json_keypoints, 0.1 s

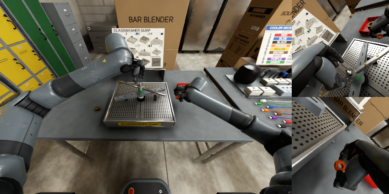R 633 -238 45, 1 0 -100, 99 16 1, 14, tips 17 25 107, 26 67 109, 6 45 64, -13 42 57. L 591 39 240, 1 0 -100, -89 45 -1, 43, tips 17 -17 123, 26 -77 125, 6 -76 125, -13 -40 66. Base. Head 0 45. Camera 132 0 554, 71 0 -71, 0 -100 0
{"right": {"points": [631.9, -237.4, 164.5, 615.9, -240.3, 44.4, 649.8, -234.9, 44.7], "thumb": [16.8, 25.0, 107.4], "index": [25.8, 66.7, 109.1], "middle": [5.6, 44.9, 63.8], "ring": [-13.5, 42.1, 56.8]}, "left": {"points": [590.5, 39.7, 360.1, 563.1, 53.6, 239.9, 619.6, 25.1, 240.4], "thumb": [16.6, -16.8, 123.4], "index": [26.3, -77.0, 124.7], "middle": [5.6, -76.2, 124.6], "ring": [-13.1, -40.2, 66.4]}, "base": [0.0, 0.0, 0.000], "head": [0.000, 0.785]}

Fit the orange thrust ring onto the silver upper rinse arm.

{"right": {"points": [631.1, -234.5, 213.3, 622.2, -236.6, 93.2, 641.8, -232.9, 93.4], "thumb": [18.6, 34.1, 104.9], "index": [24.8, 55.4, 104.2], "middle": [5.6, 45.0, 63.8], "ring": [-13.4, 42.1, 56.7]}, "left": {"points": [586.7, 76.5, 375.0, 558.9, 89.7, 254.8, 616.1, 62.7, 255.2], "thumb": [16.6, -16.3, 123.4], "index": [26.7, -77.7, 124.7], "middle": [5.6, -76.7, 124.6], "ring": [-13.1, -40.2, 66.5]}, "base": [-0.1, 0.0, 0.000], "head": [0.002, 0.784]}
